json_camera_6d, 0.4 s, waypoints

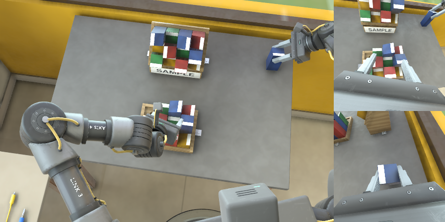R 405 -211 1456, -70 20 68, 9 -93 37, 43. L 6 22 1268, 28 -34 90, 92 37 -15, 70. Base. Camera 1366, 0 -37 -93
{"right": {"position": [0.405, -0.211, 1.456], "rotation": [-0.706, -0.316, -0.633, 0.087, -0.927, 0.365], "gripper": 0.043}, "left": {"position": [0.006, 0.022, 1.268], "rotation": [0.285, -0.864, -0.415, 0.916, 0.372, -0.147], "gripper": 0.070}, "base": [0.000, 0.000, 0.000]}

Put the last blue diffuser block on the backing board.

{"right": {"position": [0.386, -0.247, 1.373], "rotation": [-0.689, -0.417, -0.592, 0.243, -0.903, 0.354], "gripper": 0.026}, "left": {"position": [-0.067, 0.047, 1.271], "rotation": [0.467, -0.745, -0.476, 0.743, 0.622, -0.245], "gripper": 0.070}, "base": [0.000, 0.000, 0.000]}
